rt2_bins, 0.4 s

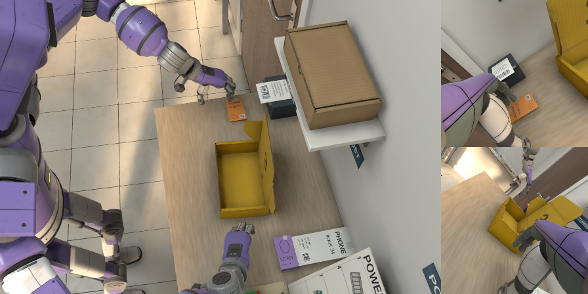R 484 -218 81, 30 13 -95, 20 96 19, 74, tips 15 3 125, 21 92 125, 4 92 125, -13 92 122. L 499 258 86, 2 -6 -100, -100 0 -2, 70, tips 15 -4 124, 21 -90 126, 4 -90 125, -12 -90 121. Base. Camera 392 -522 1214, 7 47 -88, 98 -18 -2

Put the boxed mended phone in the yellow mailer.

0 195 120 132 101 87 149 0 128 124 128 127 132 127 128 132 128 128 133 128 128 128 128 128 128 128 67 128 128 128 128 128 128 128 128 128 128 128 128 128 128 128
